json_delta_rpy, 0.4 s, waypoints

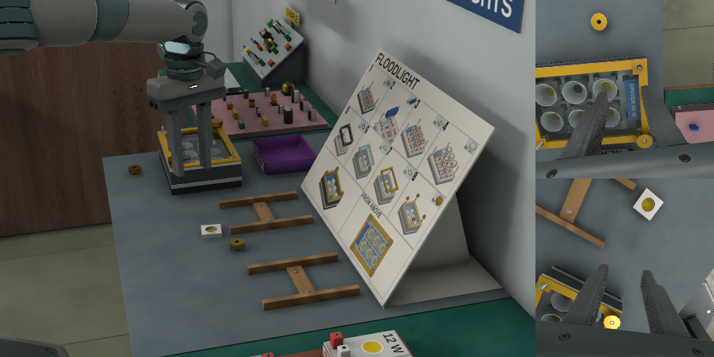R 621 0 91, 1 0 -100, -63 -78 0, 44. L 517 200 99, 0 0 -100, -55 83 0, 44. Base. Camera 1112 -1188 657, -26 87 -42, 96 27 -2

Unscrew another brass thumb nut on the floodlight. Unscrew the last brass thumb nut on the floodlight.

{"right": {"position": {"x": -50.2, "y": 48.8, "z": 6.1}, "rotation": {"roll": 0.3, "pitch": 0.2, "yaw": -39.8}}, "left": {"position": {"x": 49.5, "y": 52.8, "z": -1.5}, "rotation": {"roll": 0.3, "pitch": -0.4, "yaw": -49.2}}}
